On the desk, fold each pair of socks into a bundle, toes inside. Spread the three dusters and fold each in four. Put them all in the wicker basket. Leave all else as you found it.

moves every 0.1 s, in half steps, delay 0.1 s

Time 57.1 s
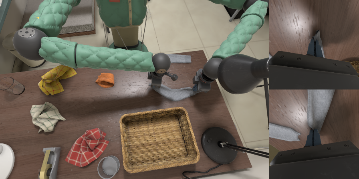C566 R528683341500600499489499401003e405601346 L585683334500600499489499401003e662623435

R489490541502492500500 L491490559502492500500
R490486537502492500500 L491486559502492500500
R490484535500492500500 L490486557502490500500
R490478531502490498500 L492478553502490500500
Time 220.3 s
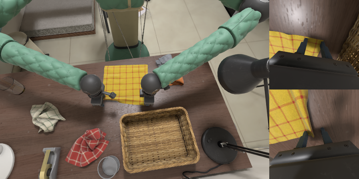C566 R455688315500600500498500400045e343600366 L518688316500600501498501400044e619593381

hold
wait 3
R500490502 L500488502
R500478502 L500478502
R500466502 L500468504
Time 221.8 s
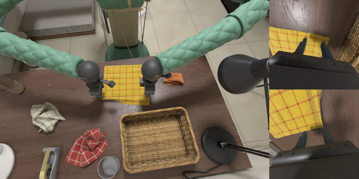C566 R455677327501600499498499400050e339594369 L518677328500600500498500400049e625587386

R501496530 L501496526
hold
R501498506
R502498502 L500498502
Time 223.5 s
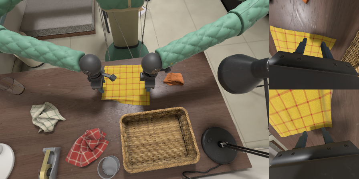C566 R456677334500600500500500400050e337595370 L519677335500600500500500400049e628587388

R503514527500496500500e506510497 L501514530500494500500
R500520522e504512498 L499522526
R500526520500498500500e502514498 L498528522
R498530514 L498530514
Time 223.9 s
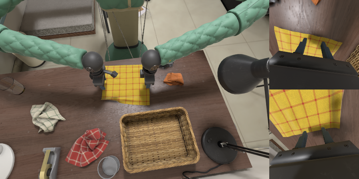C566 R456681339500600500502500400050e337597370 L518682341500600500503500400049e629590389

R499528508 L501528506
R500524504 L502524502
R502518502 L500518502
L500508502
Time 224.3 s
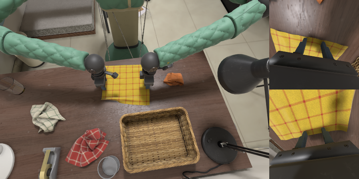C566 R456688340500600500503500400050e338600370 L518688342500600500503500400049e629593389

R500500502500500500497 L500500502500500500497
R500500500500500500496
R500500500500500500490
hold
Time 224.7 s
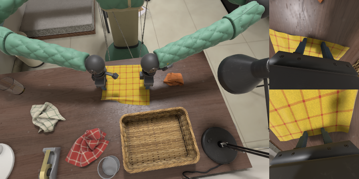C566 R456688340500600500503500400038e338600370 L518688342500600500503500400046e629593389

R500500502500500500510
hold
hold
L500500502500500500503
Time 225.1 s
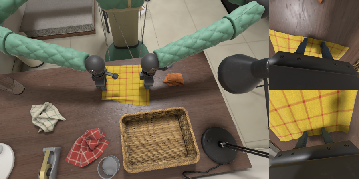C566 R456688340500600500503500400048e338600370 L518688342500600500503500400046e629593389

hold
R500500502500500500493 L500500502500500500495
hold
hold
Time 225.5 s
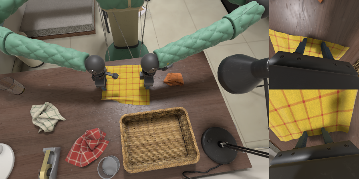C566 R456688340500600500503500400048e338600370 L518688342500600500503500400049e628593389

hold
hold
hold
R500500502500500500494 L502500502500500500494
hold
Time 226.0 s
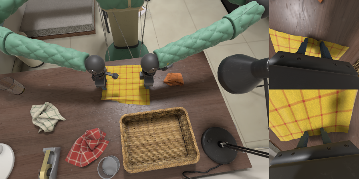C566 R456688340500600500503500400035e338600370 L518688342500600500503500400036e629593389

hold
hold
R500500502500500500494 L500500502500500500494
hold
hold
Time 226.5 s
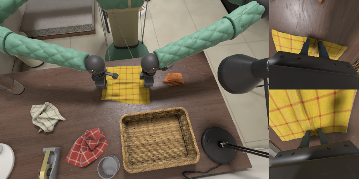C566 R456688340500600500503500400030e338600370 L518688342500600500503500400030e629593389

hold
R500500502500500500494 L500500502500500500494
hold
hold
hold
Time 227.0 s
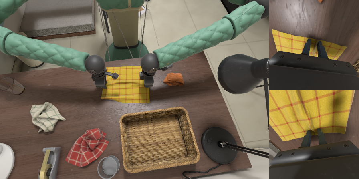C566 R456688340500600500503500400024e338600370 L518688342500600500503500400024e628593389

R500500502500500500493 L500500502500500500494
hold
hold
hold
R500500502500500500494 L502500504500500500493
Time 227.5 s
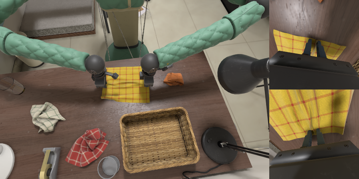C566 R456688340500600500503500400017e338600370 L518688342500600500503500400018e628593389

hold
L500500502
L500500502
R500500502500500500497 L500500502500500500496
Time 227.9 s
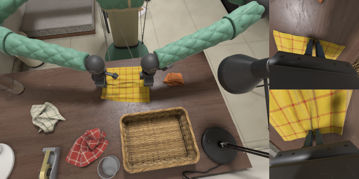C566 R456688340500600500503500400011e338600370 L518688342500600500503500400012e629593389

R500500500500500500504
hold
R500500502
R500500502500500500490 L500500502500500500495
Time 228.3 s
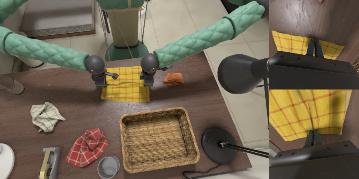C566 R456688340500600500503500400006e338600370 L518688342500600500503500400006e629593389

hold
hold
hold
R500488502 L502488502e494494495
R500476502 L502474502
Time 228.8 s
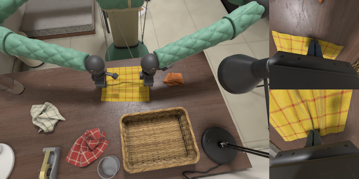C566 R456688340500600500503500400002e338600370 L518688342500600500503500400002e629593389

R500460502 L500460502
R500452502 L500452504
R500444502 L500444502
R500442502 L500442502
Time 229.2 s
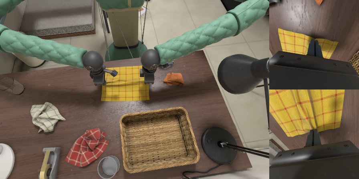C566 R456678340500600500503500400002e336596371 L518678342500600500503500400002e630588390

R500440500e502472496 L500440500e502472500
R500440496 L500440496
R501442494 L501442494
R501444492 L501444492
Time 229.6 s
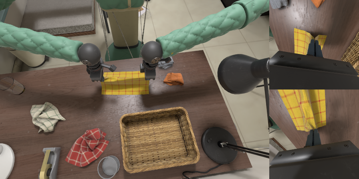C566 R456666339500600500503500400002e336589371 L518666341500600500503500400002e631582391

R500448484 L500448484
R501452476 L501454474e489482491
R502458466 L502458466e485480488
R503464460 L500462462
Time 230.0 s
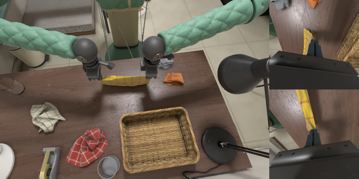C566 R456656334500600500503500400002e336585370 L518656336500600500503500400002e630577390

R502474466 L502474466
R501478472 L501478472
R500488486 L502488486498500500500
hold
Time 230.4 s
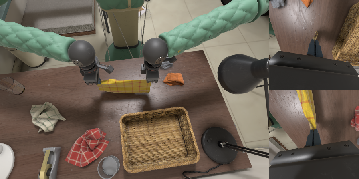C566 R456652328500600500503500400002e338583369 L519653330500600500503500400002e628575389

hold
hold
hold
hold
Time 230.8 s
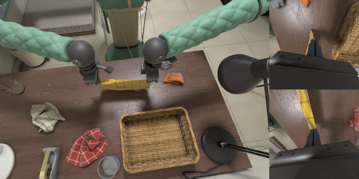C566 R456652328500600500503500400002e338583369 L519652330500600500503500400002e628575389

R502496502
hold
hold
hold
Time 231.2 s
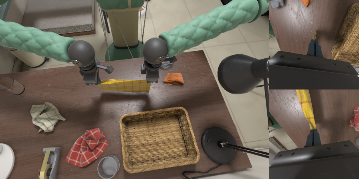C566 R456652328500600500503500400002e338583369 L519653330500600500503500400002e628575389

R500498502
hold
hold
hold
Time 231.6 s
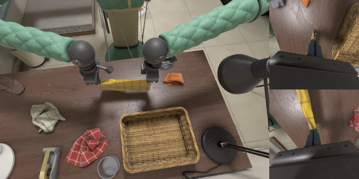C566 R456652328500600500503500400002e338583369 L519653330500600500503500400002e628575389

hold
hold
hold
hold
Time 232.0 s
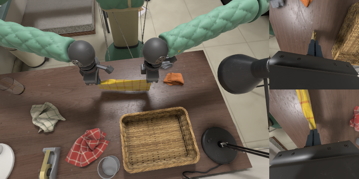C566 R456652328500600500503500400002e338583369 L519653330500600500503500400002e628575389

hold
R499506494494500499500 L503506492496500500500
R498516486490500499500 L504516486490500501500
R499524490486500500500e504510496 L503524488486500500500e496514496
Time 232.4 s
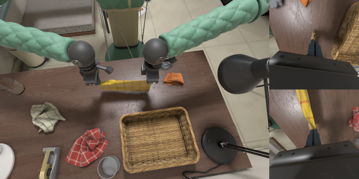C566 R456654326500600497503497400002e337584370 L519655328500600497503497400002e628576389

R498528498482500500500e502510498 L502526496482500500500
R498526516480500500500 L502526516478500500500
R498526534476500499500 L500528536476500499500
R497524542476500499500 L499524542476500499500
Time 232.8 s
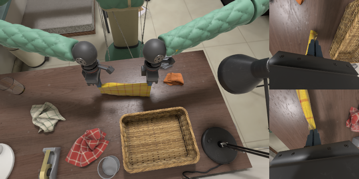C566 R456661329501598482503482402002e335586371 L519661331500598482503482402002e631578391

R497524540476500499500 L499524540476500497500
R500526538478500500500 L500526538478500498500
R500526536478500502500 L500526536478500500500
R498526536478500502500 L500526534478500500500
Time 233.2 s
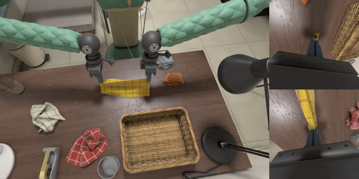C566 R456666336501594466503466406002e333590373 L519667338501594466502466406002e634582394

R498526536478500500500e498520502 L500526536478500500500
R498526536478500500500e500510498 L500526536478500500500e504528504
R498526534478500500500e504534500 L500528536478500500500
R500528534478500500500e504544500 L500526532478498500500
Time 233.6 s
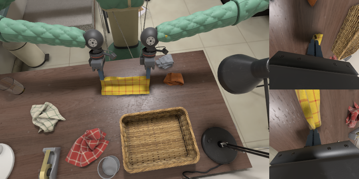C566 R456672344502587451503451413002e332594374 L519672346501587451502451413002e636588396

R498532534478502500500 L500532534478498500500
R498528532480502500500 L498528532480500498500
R499532530484500500500 L498532532484500498500
R499530528486500500500 L499530528486500498500
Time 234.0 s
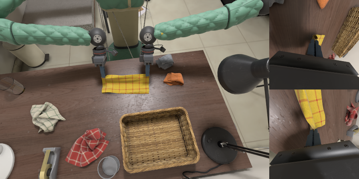C566 R455679350502580440502439420002e333603374 L518679352502580440502440420002e636597397

R499530526488500501500 L501530524486500498500e498532500
R500526520490500501500 L500526520490500501500e494526499
R500518516492500499500 L500518516492500501500
R499510510496500500500 L501508510
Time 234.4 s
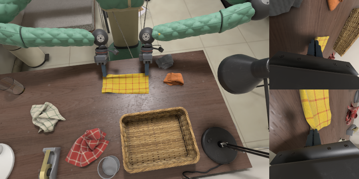C566 R455685354502575434502434425002e335609374 L518685356501575434502434425002e636603397

hold
hold
hold
R500496496498500500510 L500498496500500498510
R501494492498500500511 L501496492500500498511
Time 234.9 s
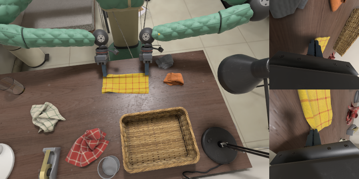C566 R455686355502575433502433425002e335610374 L518686357502575433502433426002e636604397

R499492490 L501492490
R499492490500500500510 L501492492498500500515
R501490494 L501490494
R500492498500500500507 L500492496500500500507
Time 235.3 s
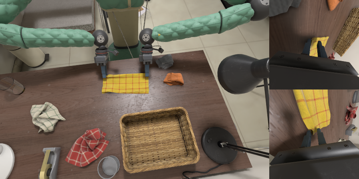C566 R455685352502574433502433426023e334609374 L518685355502574433502433426023e636603397

R500490502502500500500 L500490500504500500500
R499490508506500501500 L499490508506500501500
R499490524512500501500e500486496 L499490526510500501500
R499490540518500502500e500486496 L499490540516500500500
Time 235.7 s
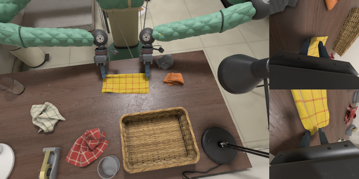C566 R455683353502576435502435424030e334607374 L518683355502576435502435424030e636601397

R500486538522500500500e500480498 L498486536522500500500
R499480524524500501500e496474500 L497480524526500501500
R500474516524500501500 L498474516526500501500
R501470512524500501500 L501468512524500501500
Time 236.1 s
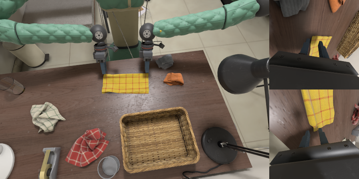C566 R455680360502586449503449414030e333602374 L518680362501586449502449414030e637595397

R499470508520502500500 L501470510520500500500
R499474506514502500500 L499474506514500500500
R500482504508500501500 L500484504508500501500
hold
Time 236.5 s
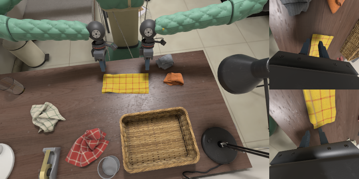C566 R455675361501592460502460408030e332598374 L518675363501592460502460408030e638591398

hold
hold
hold
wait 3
R502496498502494500500 L504494502502498500500
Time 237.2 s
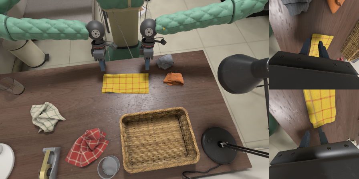C566 R455675361501592461503461408030e332598374 L518675363501592461503461408030e638591398

R507492495506486503503 L508490503504498500503
R509486491507478507500 L514486504506498501500e509484509
R513484491507472509500 L517486506508498499500
R515484490509468509500 L519484506510498499500
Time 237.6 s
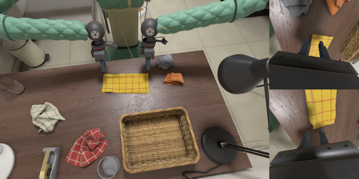C566 R456673359502593464515465408033e333594373 L520673363501593464504464407033e640588400

R517484488511468507500e513470487 L519482506510498501500
R518484486511466509500e518468484 L524482505510498501500
R519486490511466509504e522474482 L523484507510498501504e509496511
R519488488511466509500 L523486507510498501500e514492520
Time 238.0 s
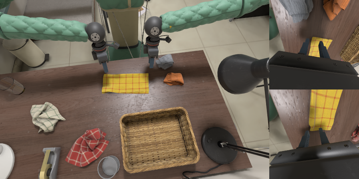C566 R460670357504596473540473412037e336588371 L525670364501596471505471404037e644585404

R519490488511466509500 L526486505510496501500
R519492488509466509500 L526486505510496501500
R521494488509466509504 L526486505510498499503
R522494486509466507500 L526486505510498499500
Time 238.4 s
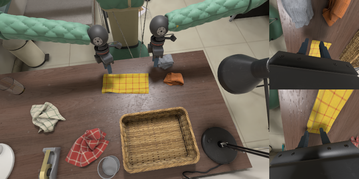C566 R464669354503598481562483423041e341584367 L530667365501598478508478403040e648583410

R522494486509466507500 L526486505510498501500
R521496488508466505500 L528488505508498501500
R526498487508464505505 L528488503508500501500
R528500487506464503500e534492480 L528488503508500501500
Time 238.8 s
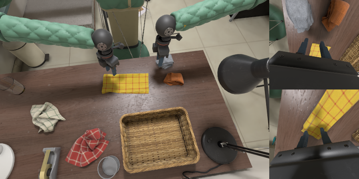C566 R469669351502599488580491441046e347582363 L536665366501599485509485402040e652581415

R528500485506464503500e534492480 L530488503508500499503
R528500487506464503500 L530488503508500499500
R530502487506462503504 L532488502508500501500
R530502487506464503500 L532490502508500501500
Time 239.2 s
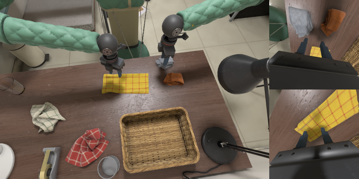C566 R476669347502600493594496465050e354581359 L543663366501600491509491401043e655580422

R530502485506464503500 L534490504508500501500
R532502485506466503500 L532490502508500499500
R527504489504470502504 L528492501508500499500e509492513
R523504493504476502500 L522492500506500501500
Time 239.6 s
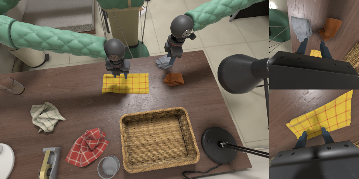C566 R483670344501600498599499490054e362581355 L550662366500600497509497400043e658579427

R517502494504480500500 L518492502504500500500
R510500497
hold
R498498502498500500500 L498498502
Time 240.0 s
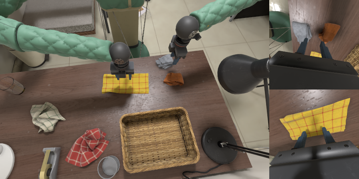C566 R486671343500600500600500502054e365582354 L554661366500600500509500400043e659579429

hold
R498496502
hold
hold
L498496502
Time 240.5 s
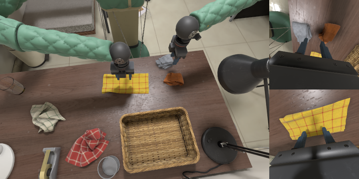C566 R486671343500600500600500502054e365582354 L554661366500600500509500400043e659579429

R496496502 L496496502
hold
L498496502
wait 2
R500508502
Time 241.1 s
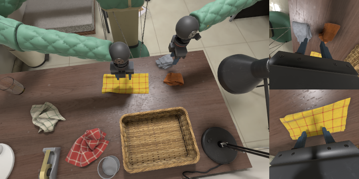C566 R486671343500600500600500502054e364581354 L554661366500600500509500400043e659579429

R500518502
R500526502e517518494
R502530500e515520494
R502536500e515524494
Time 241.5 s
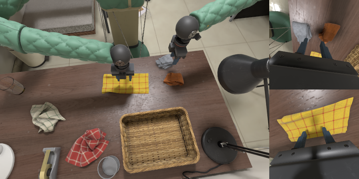C566 R486677343500600500600500502054e366584354 L554661366500600500509500400043e659579429

R500540502500498500500
R498538504
R498532502
R498528502
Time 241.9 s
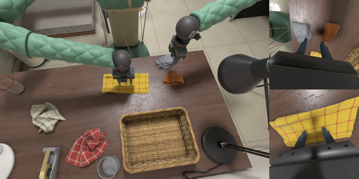C566 R486685343500600500600500502054e367589353 L554661366500600500509500400043e659579429

R500522502
hold
R498502502
hold
